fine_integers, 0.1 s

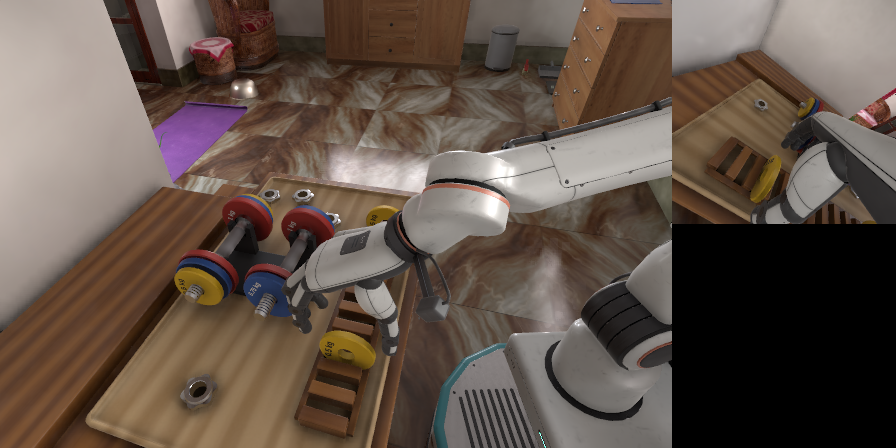R 547 37 96, 0 0 -100, 95 -31 0, 116, tips 31 -4 177, 30 128 178, 6 139 178, -18 116 173, -38 124 156. Base. Camera 543 379 596, 2 -76 -65, -100 1 -4
54713,3710,9639,-25350,-18465,-12,11587,3133,-408,17687,3012,12760,17806,589,13858,17791,-1772,11581,17276,-3789,12418,15568,0,0,0

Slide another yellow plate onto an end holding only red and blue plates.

54639,3867,6169,-25419,-18349,-136,11550,3131,-357,17708,3015,12700,17785,588,13844,17791,-1779,11614,17265,-3900,12915,15386,5,-9,0
